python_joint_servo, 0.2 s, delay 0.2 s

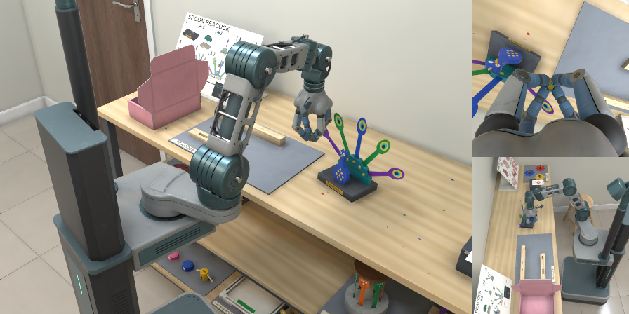R joints 65 -77 19 92 1 66 -63, 535 -64 150, 5 0 -100, 26 96 1, 12, tips 0 -15 156, 16 0 157, 0 16 157, -15 0 156. Torso joints 571. Base. Camera -448 -992 973, 50 66 -56, 80 -60 -1
arm.servo_j([1.132, -1.351, 0.334, 1.599, 0.022, 1.160, -1.107])
arm.gripper.move(0.012)
arm.move_thumb(0.000, -0.015, 0.156)
arm.move_index(0.016, 0.000, 0.157)
arm.move_middle(0.000, 0.016, 0.157)
arm.move_ring(-0.015, 0.000, 0.156)
torso.move(0.571)
base.move(0.000, 0.000, 0.000)

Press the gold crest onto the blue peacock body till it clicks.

arm.servo_j([1.184, -1.265, 0.329, 1.452, 0.054, 1.328, -0.983])
arm.gripper.move(0.000)
arm.move_thumb(0.000, 0.011, 0.139)
arm.move_index(-0.025, 0.000, 0.123)
arm.move_middle(0.001, -0.025, 0.122)
arm.move_ring(0.025, 0.000, 0.123)
